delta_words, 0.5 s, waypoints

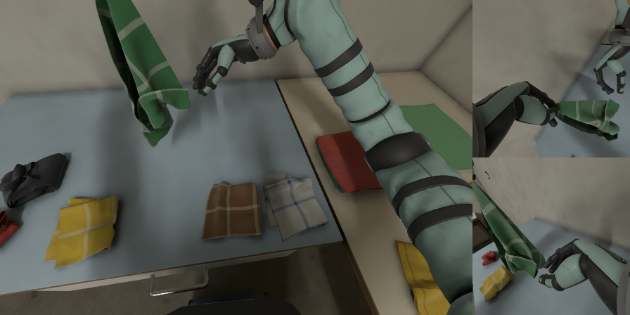R -56 219 311, -56 59 -59, -57 25 78, 12, tips 12 27 105, 17 52 106, 3 52 105. L -153 63 282, -17 99 -1, 6 0 -100, 0, tips 17 -43 102, 17 -49 106, 4 -29 100. Base. Head -5 38. Camera 566, 2 82 58, 100 -3 0

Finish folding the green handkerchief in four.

R left 4 up 17 near 12 tipnear 7 cw 2 tipleft 3 open 8t500496500i500504500m500502500 L right 0 open 1t500477485i499524488m500500500 B500500500
